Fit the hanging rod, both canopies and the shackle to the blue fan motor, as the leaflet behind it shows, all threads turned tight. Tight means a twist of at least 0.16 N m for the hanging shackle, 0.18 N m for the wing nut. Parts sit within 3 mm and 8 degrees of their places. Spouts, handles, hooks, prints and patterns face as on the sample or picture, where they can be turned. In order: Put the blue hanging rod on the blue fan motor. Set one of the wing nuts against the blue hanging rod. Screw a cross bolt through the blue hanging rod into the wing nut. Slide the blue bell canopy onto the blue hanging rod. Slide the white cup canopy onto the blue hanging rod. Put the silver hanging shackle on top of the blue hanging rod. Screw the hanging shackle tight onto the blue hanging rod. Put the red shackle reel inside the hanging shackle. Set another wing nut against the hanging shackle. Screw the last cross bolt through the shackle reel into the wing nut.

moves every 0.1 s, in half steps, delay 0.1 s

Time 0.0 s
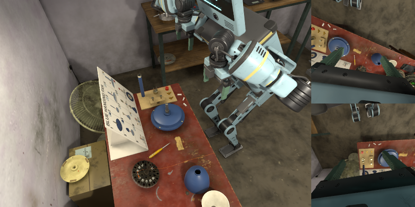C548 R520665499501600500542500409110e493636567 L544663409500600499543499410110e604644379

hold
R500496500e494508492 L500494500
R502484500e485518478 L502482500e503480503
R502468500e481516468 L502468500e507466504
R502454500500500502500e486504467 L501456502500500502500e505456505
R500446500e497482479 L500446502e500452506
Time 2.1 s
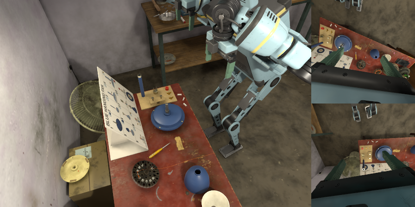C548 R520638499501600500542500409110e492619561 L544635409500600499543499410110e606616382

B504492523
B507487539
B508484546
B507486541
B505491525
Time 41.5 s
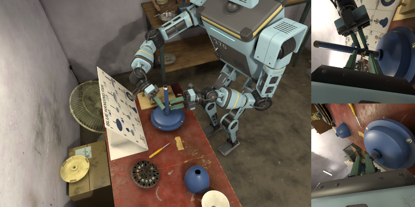C548 R488717433558552437487582556014e480679541 L497713436404500472501600497035e623737458

hold
hold
hold
hold
hold
L500500500496500499500
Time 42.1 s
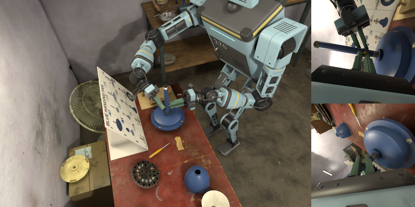C548 R488717433558552437487582556014e480679541 L497713436404500472501600496011e623737458

L500500500471500493500e502498478
L500500502442500485500
L500500500415500476500e502492430
R500500500 L500500502396500469500
L500500500386500469500e494478403
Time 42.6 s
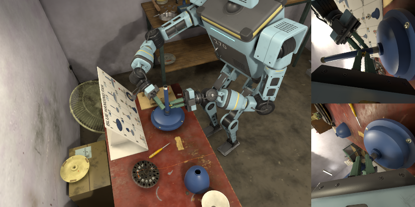C548 R488717434558552437487582556014e480679541 L497713436404500472517579441011e623735444

L500500500386502469500
L500502500387502467500
L500502500387500467500e481464414
L500500502386500469500
L500500500384500468500
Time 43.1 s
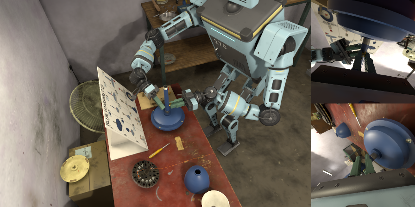C548 R488717433558552437487582556014e480679541 L497713437404499472527482406011e619727421

L500500500385500466500e473456435
L500500500387500467500
L500500500387502467500
L500502502386502469500e472458456
L500500502386500469500
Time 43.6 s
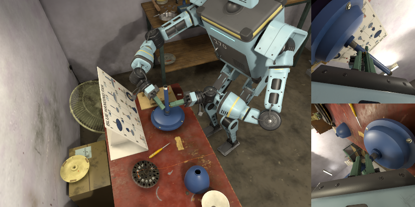C548 R488717433558552437487582556014e480679541 L497713437404499473508404473011e612715407

L500500500384500468500e468458463
L500500500385500466500
L500500500384500468500
L500500502386500469500e469458476
L500500500384500468500
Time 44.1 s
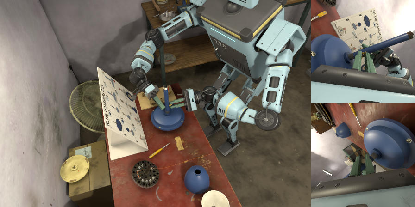C548 R488717433558552437487582556014e480679541 L497713437404499473483424563011e606707400

L500500500385500466500
L500502500387500467500e468456481
L500500502387500467500
L500500502384502468500
L500500502384502468500e464454487
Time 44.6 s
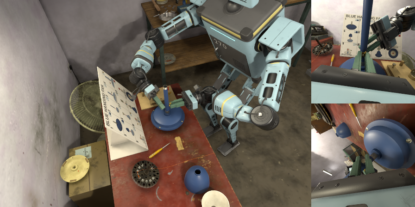C548 R488717433558552437487582556014e480679541 L497713437404499472473524593011e597695395

L500500502384500468500
L500500502385500466500
L500500502385502466500e459448498
L500500502385502466500
L500500502388500469500
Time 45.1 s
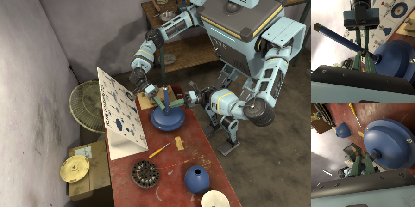C548 R488717433558552437487582556014e480679541 L497713437404499474497599510011e585680392

L500502502406500474500e458452510
L499502504425500479500e434426522
L498500501452500486500e438428525
L498500501479500493500
hold
